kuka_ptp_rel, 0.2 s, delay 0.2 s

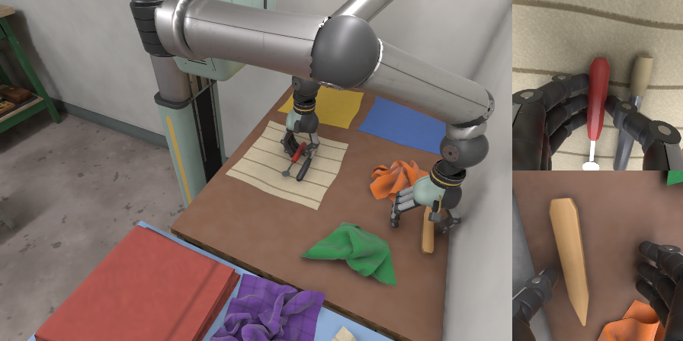R joints 96 10 -127 60 -61 22 -40, 653 -140 820, 0 -1 -100, -100 -7 0, 82, tips 0 -51 145, 23 49 146, 0 49 147, -23 49 147. L joints 95 0 -115 123 -66 -9 31, 296 -13 818, 1 0 -100, 100 1 1, 13, tips 0 15 144, 23 -16 146, 0 -16 146, -23 -16 146. Torso joints 714. Base. Camera 510 -705 1429, -34 63 -70, 89 45 -2

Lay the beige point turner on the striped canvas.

R: PTP_REL {A1 -0.30, A2 -0.08, A3 -0.09, A4 -0.27, A5 0.18, A6 -0.06, A7 -0.07}
R: GRIP(82.5)
L: PTP_REL {A1 0.01, A2 -0.04, A3 0.04, A4 -0.04, A5 -0.02, A6 0.05, A7 0.01}
L: GRIP(22.6)
L: SET_thumb({thumb_x 0.0, thumb_y 11.7, thumb_z 2.1})
L: SET_index({index_x 0.0, index_y -6.4, index_z 1.1})
L: SET_middle({middle_x 0.0, middle_y -6.4, middle_z 1.1})
L: SET_ring({ring_x 0.0, ring_y -6.3, ring_z 1.2})
